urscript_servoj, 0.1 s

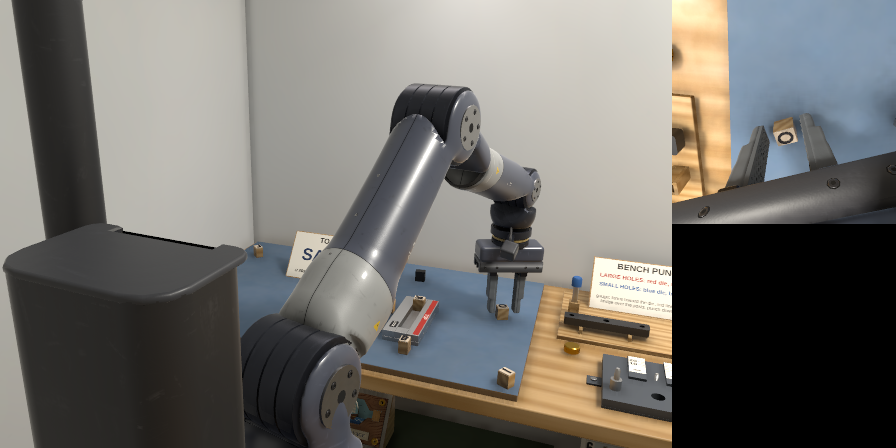R joints 11 56 54 0 70 -37, 640 -113 42, 0 1 -100, -44 90 0, 34. Torso joints 477. Base. Camera -446 -283 537, 86 40 -31, 42 -91 0
servoj([0.1953, 0.9771, 0.9480, 0.0065, 1.2152, -0.6492])
rq_move(177)
set_torso([0.477])
set_base([0.000, 0.000, 0.0000])

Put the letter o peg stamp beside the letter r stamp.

servoj([0.1947, 0.9799, 0.9507, 0.0067, 1.2091, -0.6489])
